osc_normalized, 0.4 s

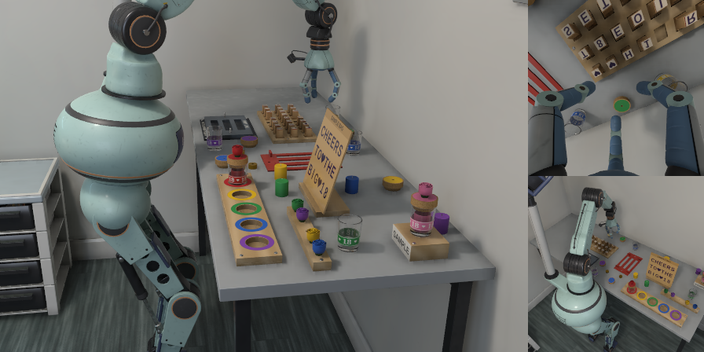R 512 202 129, 0 -1 -100, 86 51 0, 67, tips 0 -42 147, 36 21 146, -36 21 146. Base. Camera 41 -1601 594, 15 92 -37, 99 -16 1

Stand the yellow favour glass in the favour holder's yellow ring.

[0.359, 0.465, -0.048, 0.009, 0.004, -0.120, 0.05, 0.000, 0.000, 0.000, 0.000, 0.000, 0.000, 0.000, 0.000, 0.000, 0.000, 0.000, 0.000]
